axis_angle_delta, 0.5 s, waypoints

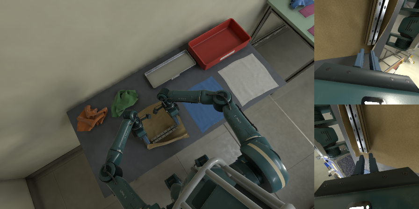R 409 -86 37, -65 0 -76, 76 0 -65, 14. L 406 123 34, -64 0 -77, -77 0 64, 17. Base. Camera 220 53 1133, 30 -8 -95, -51 -85 -9

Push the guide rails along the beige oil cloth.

right position: 1.8 0.0 0.3; rotation: 0.03 -1.00 0.01 9.1; gripper: 2.2
left position: 1.8 -0.1 0.3; rotation: 0.00 -1.00 -0.01 9.2; gripper: 2.2
base: 0.0 0.0 0.0
